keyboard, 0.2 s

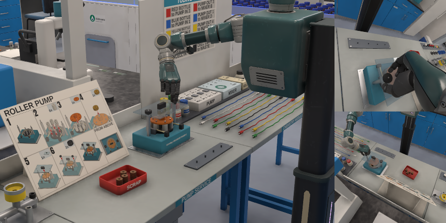R 24 605 1855, 0 100 -1, 20 -1 -98, 19, tips 15 23 125, 15 70 125, 6 44 74, -10 40 66, -21 39 60. Base. Camera 768, 0 33 94, 100 0 0

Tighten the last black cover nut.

> r1 q18 x7 thumb 0 6 0 index 0 -4 0
